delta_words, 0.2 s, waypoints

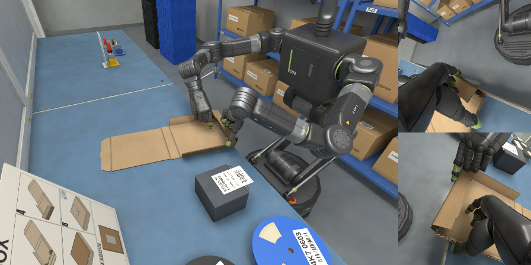R 46 564 795, 17 97 18, 27 12 -95, 48, tips 15 4 124, 14 90 125, 6 43 74, -10 40 66, -21 39 59. L 129 541 666, -22 97 -2, -21 -6 -98, 71, tips 15 11 123, 15 -106 123, 6 -43 74, -10 -40 66, -21 -39 59. Base. Camera 1386, 1 62 78, 100 -2 0

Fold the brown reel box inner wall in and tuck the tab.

R right 1 down 5 near 2 tipnear 1t500501500i500502501m500500499r500500500l500500500 L left 4 down 7 away 7 tipaway 4 tipright 1 close 1t500500500i499502501m500500500r500500500l500500500 B500500500
